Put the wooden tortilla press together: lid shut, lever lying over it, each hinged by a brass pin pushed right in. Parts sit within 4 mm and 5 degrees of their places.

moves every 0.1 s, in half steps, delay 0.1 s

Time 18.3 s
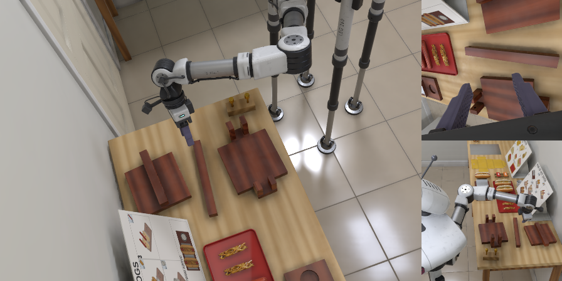C562 R436820412514587453451548573056e515768447

R425526462479444526500
R429526464478444527500
R433526466476444529500
R440528469477444530500e423526519
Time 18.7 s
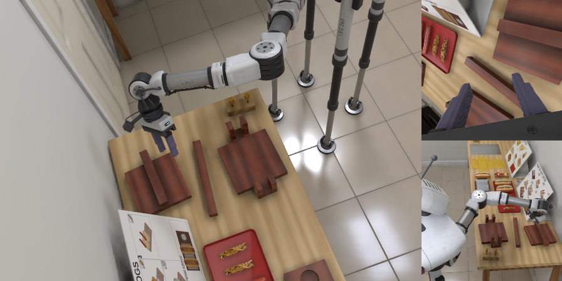C562 R420825403520582446417543535056e497774449

R446528471475446531500
R454526471475446531500
R461526476474448533500
R469526480474448533500
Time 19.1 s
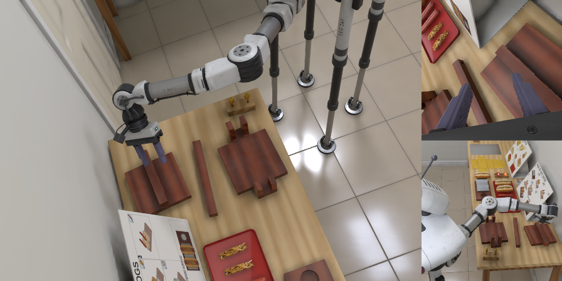C562 R411830398524578442404529500056e484780453

R477526484474450533500
R485526489476454529500
R492518491481466522500
R495512496487478516500
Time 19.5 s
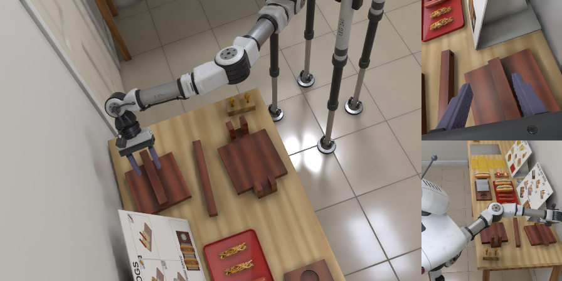C562 R407835395528572437406506465056e477785456

R498504497493488507500
R500504500497496502500
hold
hold
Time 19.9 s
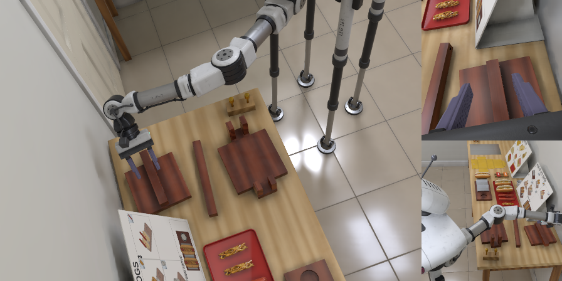C562 R406836395529571436409500458056e476786456

hold
hold
R499514496
R502532492499500498500
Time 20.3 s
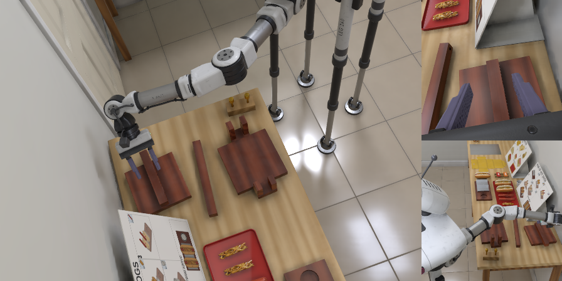C562 R406837395529571436409500458056e476787456

R505556487498502497500
R505568487
R505560489497502499500
R503542493
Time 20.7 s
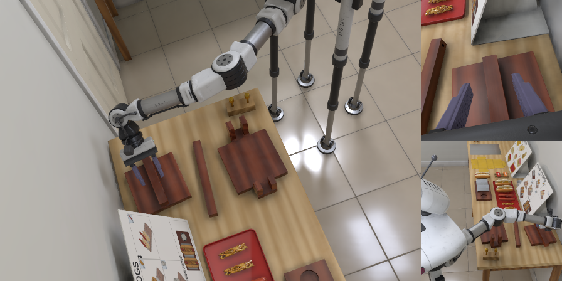C562 R407850392530569434409501459056e475793456

R502520499
hold
hold
hold
hold
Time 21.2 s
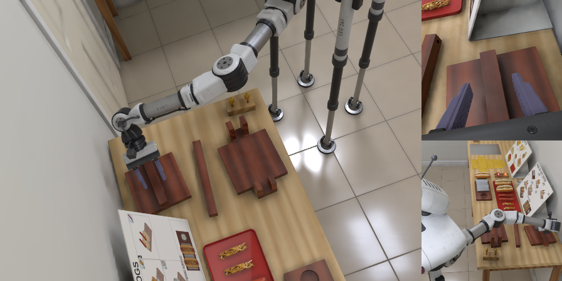C562 R408851392529569434409500460056e476794456

R501508497
R499518496501500497500
R501534494
R501540497
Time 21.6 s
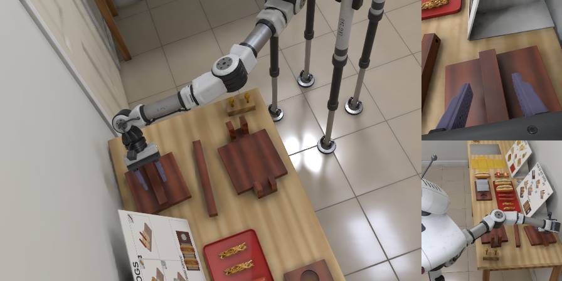C562 R408856391530569434409502459056e474796456

R502534499
R500520500
hold
R500504500
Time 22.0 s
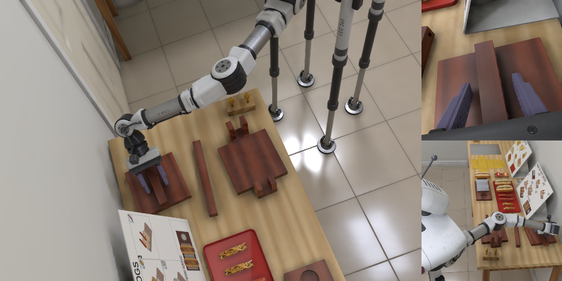C562 R408859391530569434409502460056e474799457

hold
R500500500500500500460
R500500500500500500460
R500500500500500500460
hold
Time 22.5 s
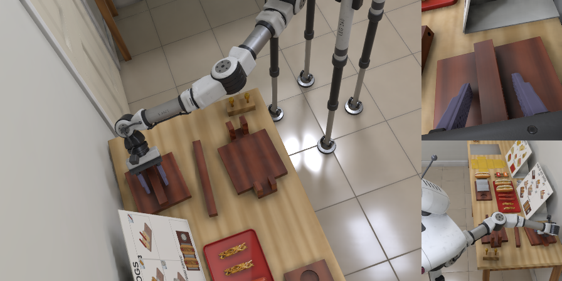C562 R408860391530569434409502460045e474799457

R500500500500500500460
R500500500500500500470
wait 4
R500492500
R498482501500502500500
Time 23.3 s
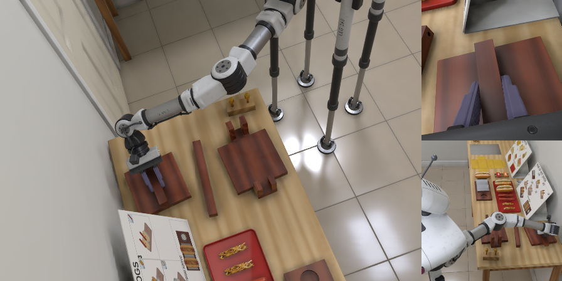C562 R408859391530569434408502460028e474799457

R498468504500510500500
R495456511500518500500
R494452519501532502500
R492458527501544502500
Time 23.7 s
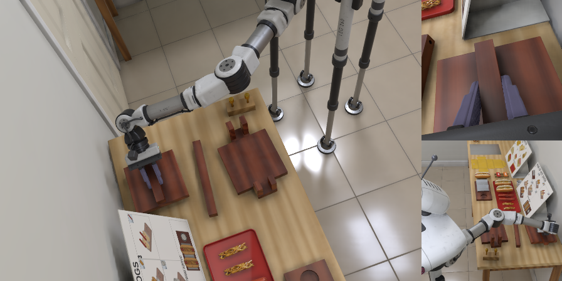C562 R407853393522569431404501471028e480793453

R496466529500552500500
R499470530500554500500
R503470529500554500500
R507470532501554502500
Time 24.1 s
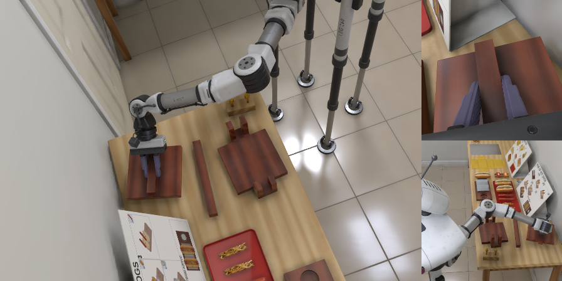C562 R406847399495569428400501508028e496784447

R510472532500554500500
R513474530500554500500
R516474530500554500500
R521474527501554502500
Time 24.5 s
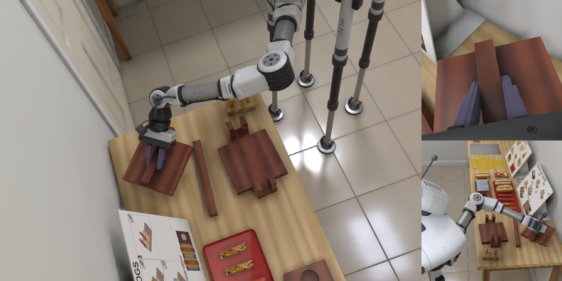C562 R408842405469569435410501544028e514779444

R524476527501554502500
R525478526501554502500e585478504
R528480527500556500500
R531480525500556500500
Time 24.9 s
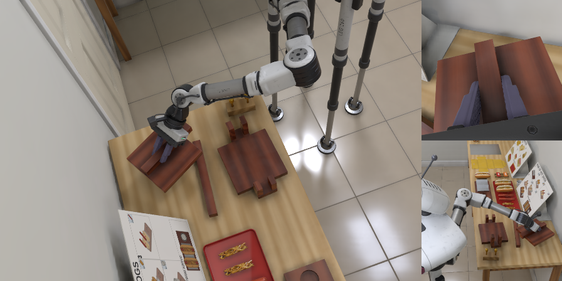C562 R413839411446569451433501574028e532775445

R535482522502554499500
R536480521503554501500
R538480520501554502500
R538482517499554503500e567550502
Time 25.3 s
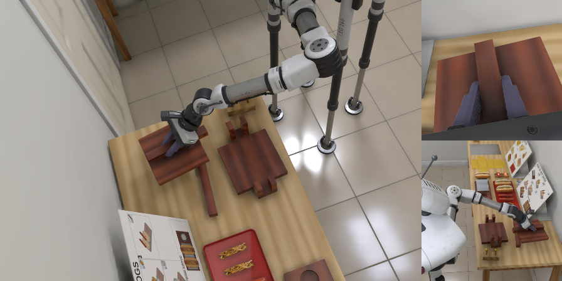C562 R420836416433570475466500594028e545772448

R540484516499554503500
R541484513501556502500
R542484512501556502500
R544486511501556502500
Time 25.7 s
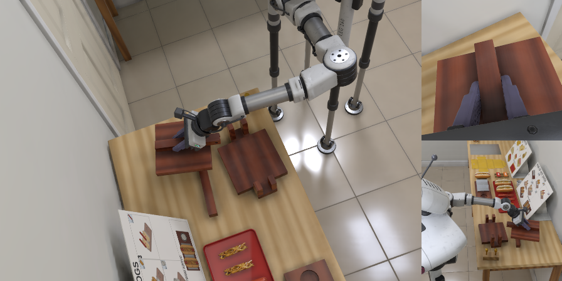C562 R429833419428569502503500600028e556789448

R544488508501554502500
R547488504501554502500
R546490503501556502500
R546492500501556502500
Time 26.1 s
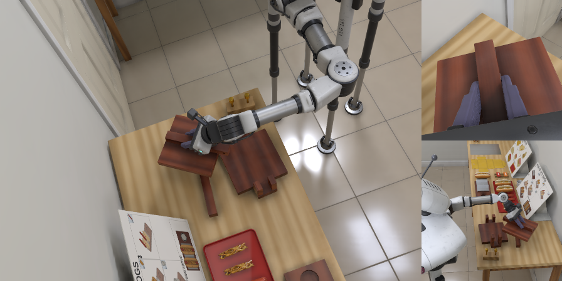C562 R438832420434569528539500592028e555800447

R544492497501556502500
R543492492501554502500
R542492491501554502500
R541496486500554500500
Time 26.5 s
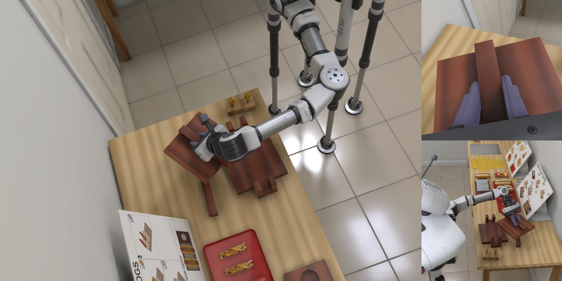C562 R447831419448568551571500571028e547802444

R539496483500554500500
R534496482500550500500
R526496485500538500500
R517498489500526500500
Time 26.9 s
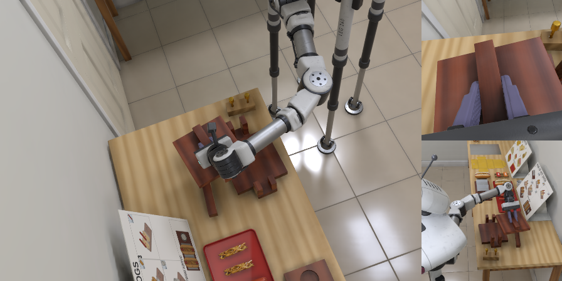C562 R454830416468569565590501544028e535800442

R508498494
R502498499500506500500
hold
hold
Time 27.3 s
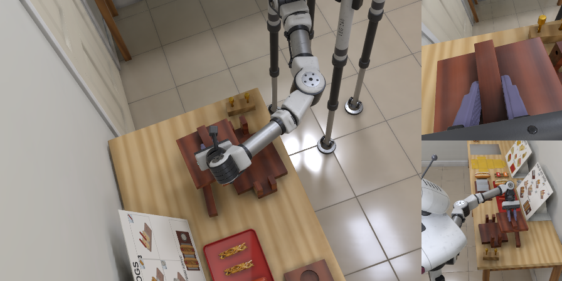C562 R455831415472569567592501538028e532800442

hold
R516496499
R536498500e534494503
R566498501e564482505
R589500502e578484512
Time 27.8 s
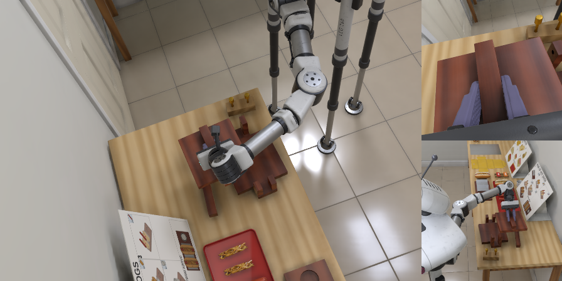C562 R459831415472569567592501538028e538799442

R604500506500502500500
R601508513499502503500
R582518517497502507500
R560530517495500511500e572492524
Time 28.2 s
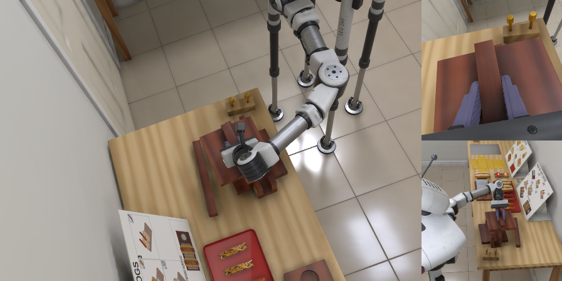C562 R478832417471569567593502538028e555800447

R534544511494500516500e557498524
R518550505492500520500e541522518
R506544501492500517500e526542514
R500528500496500512500e517524510
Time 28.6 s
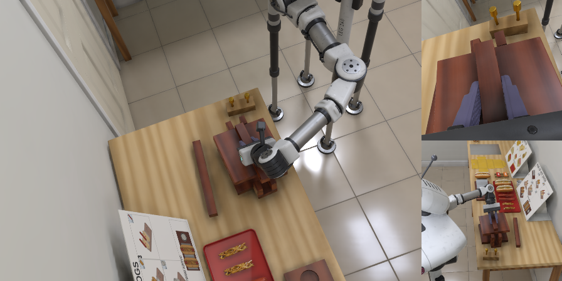C562 R484843420463568563592516537028e565804451

R500512500497500507500e504512502
Re500506500
hold
hold
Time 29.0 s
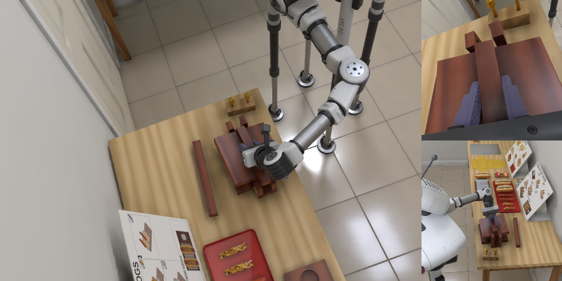C562 R484844420461567563591519537028e565806452

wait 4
R502496499
hold
hold
R500498500
R500502500
R500504500
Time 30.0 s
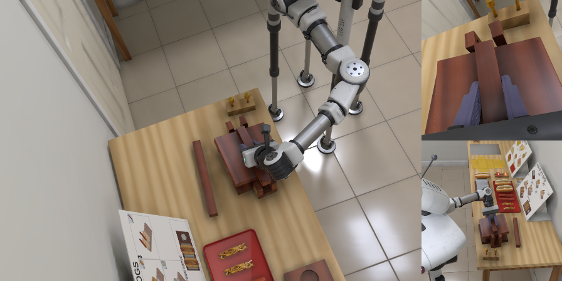C562 R484844419461567563591519537028e565806452

R502508499
R502508499
R503508501
R503504501499500498500
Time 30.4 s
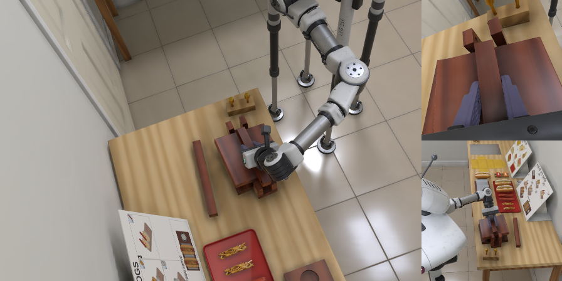C562 R485847419461567563591519537028e565807452

R506502501501500497500
R503502501503500493500
R502502499505500487500
R500504500508498483500
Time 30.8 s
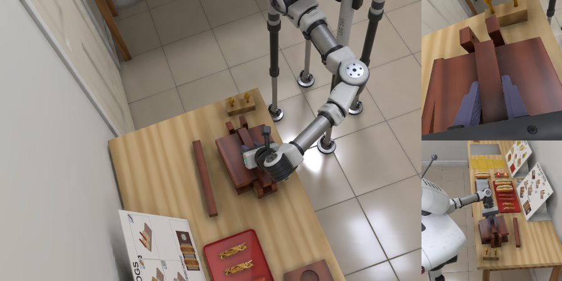C562 R485848420464568564592514537028e564806451

R500504500505498487500
R499506498505498489500
R499506498503500491500
R499508498502500492500
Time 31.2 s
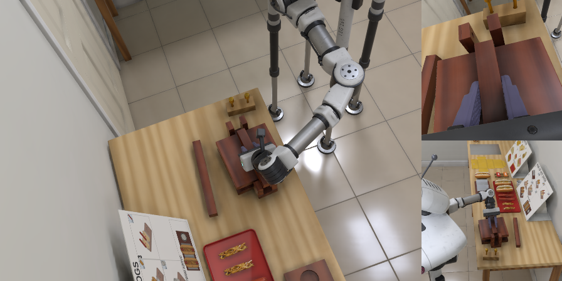C562 R485849419470568567593504537028e560805449

R497508499501500494500
R500508500
R500508500
R500508500
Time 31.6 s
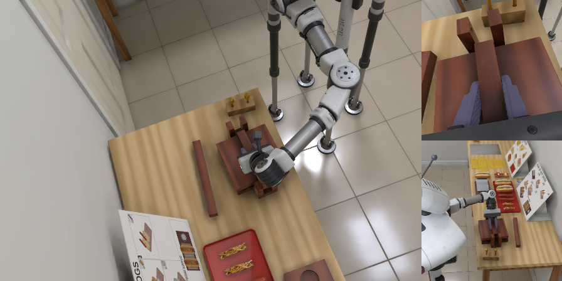C562 R485851419472569567593501537028e559806449

R500508500
R500508500
R502506499
R502504499
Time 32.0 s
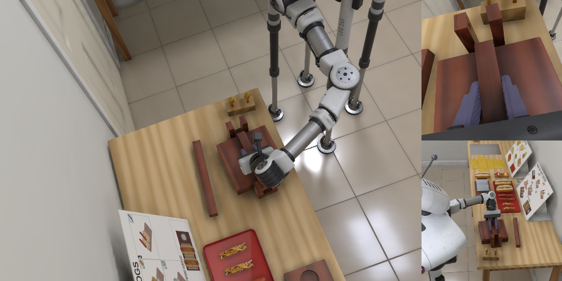C562 R484854419472569567593502537028e559807449

R500502500
R500500500
R500500500
hold
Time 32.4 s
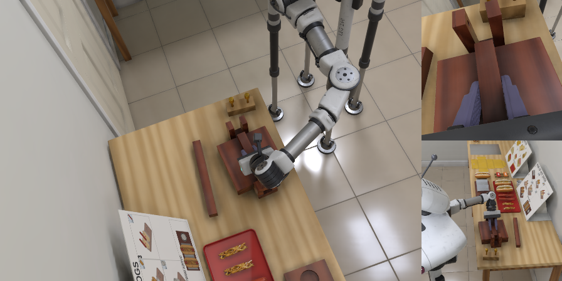C562 R485854419473569567593501537028e559807449

hold
R500502500501500502514
hold
hold
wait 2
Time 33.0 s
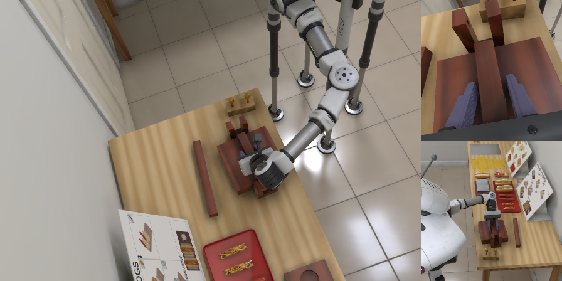C562 R485855419472569567593501537042e559807449

hold
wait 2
R500488500
R501476497500498500500
R501458494500494500500e507470500
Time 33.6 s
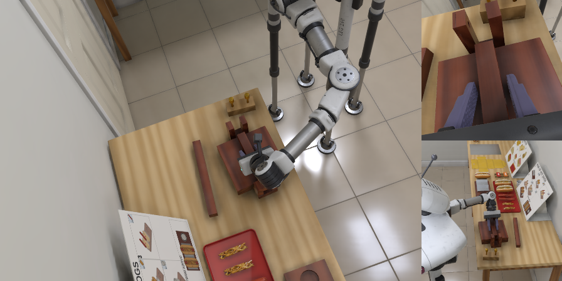C562 R485852419472569567592501538042e559806449

R499446491499486498500e515468504
R494442487499470498500e535466515
R488446486497454499508e548472520
R481454484498442497500e558478528
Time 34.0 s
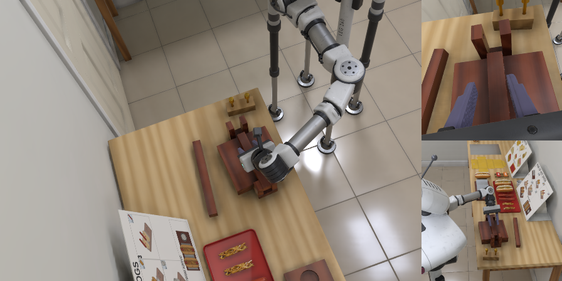C562 R484842417460570560584501554042e564800451

R476456483498436497500e558476531
R471464479498434497500
R469466475498434497500
R466470472498434497500
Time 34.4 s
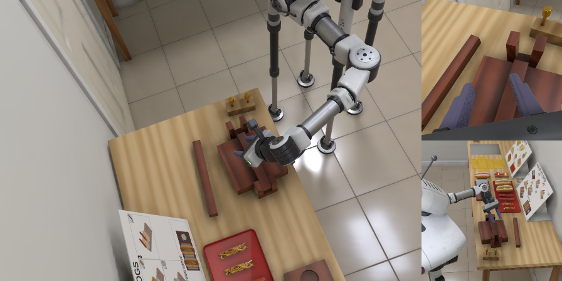C562 R478834413441572536552500585050e575794457

R464476469498434497500
R461480468499436498500
R460482467498436497500
R460488467499434496500e495418513
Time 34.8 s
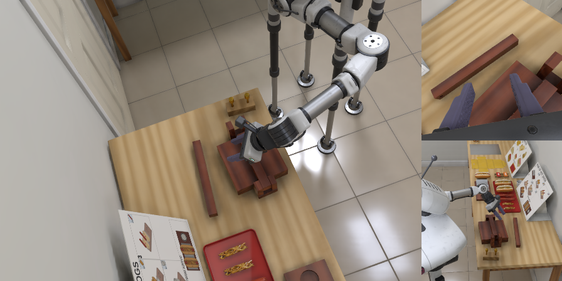C562 R470829405433574503505501600050e579785461

R459490465499434496500e479400512
R461496464501434497500e461398507
R462500466501434494500e452414501
R462504466501434494500e439430493
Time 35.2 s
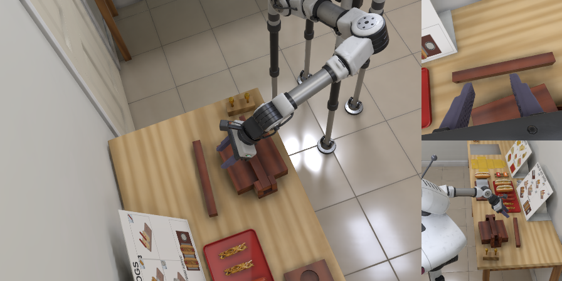C562 R462829399441576474461500592050e572767462

R463508467501434494500e433444488
R466510468502434496500e433466480
R469512468502434496500e437500468
R471518469501434497500e442534457
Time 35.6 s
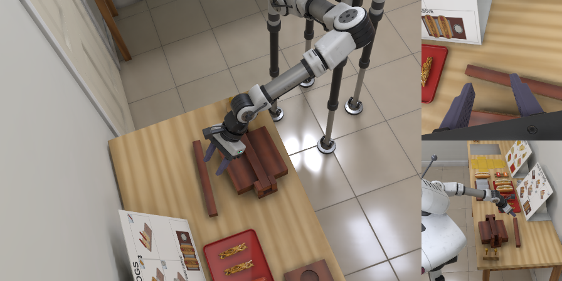C562 R456830393456578455429500570050e560760458

R474522469501434497500e442560450
R479526473502432496500e431560453
R481530476503432498500
R486536480503432498500
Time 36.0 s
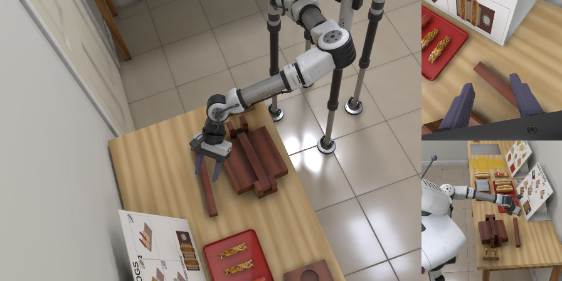C562 R451836387484580441404500526050e547770449

R491540484503434498500
R497544488503438498500
R499552491503442498500
R503564493502456499500
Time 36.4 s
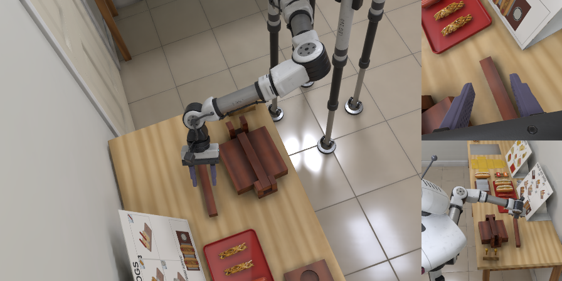C562 R450845385509581442401501485050e530775445

R502572496502472499500
R502562496500488500500
R501544497500496500500
R502522499
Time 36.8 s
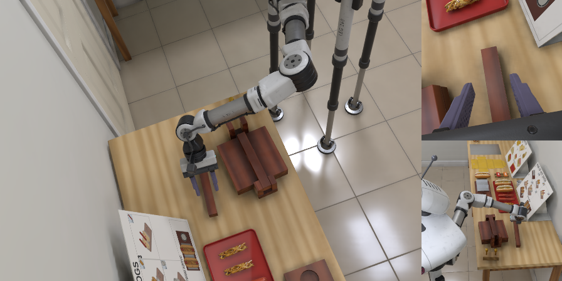C562 R451856384514581443403501477050e525782443

hold
R500500500
hold
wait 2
R499504496
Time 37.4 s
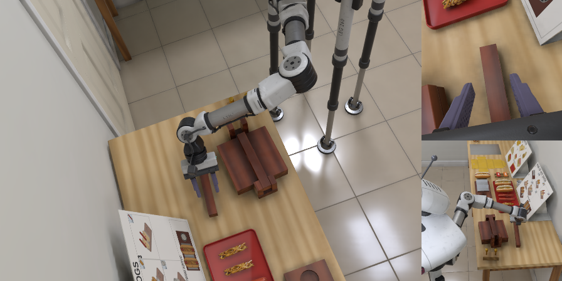C562 R451857384514581443403501477050e525783443

R499510491498502501500
R499520488
R500526486497502499500
R501530487
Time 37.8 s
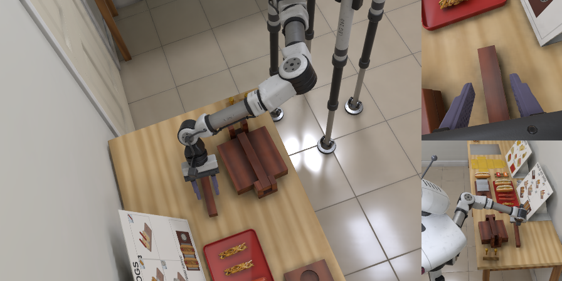C562 R451860382514581442402501478050e524785443

R500530490
R501524494
R501514497
hold
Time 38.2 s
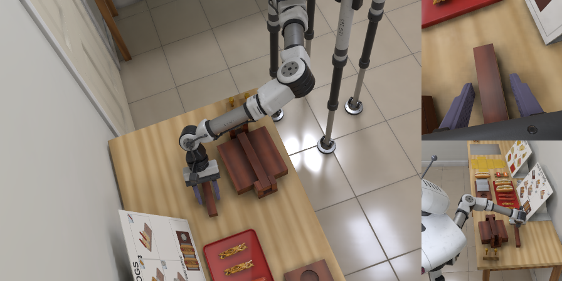C562 R451865380514580442402501478050e523788442

hold
R500500500500500500460
R500500500500500500460
R500500500500500500460
hold
R500500500500500500460
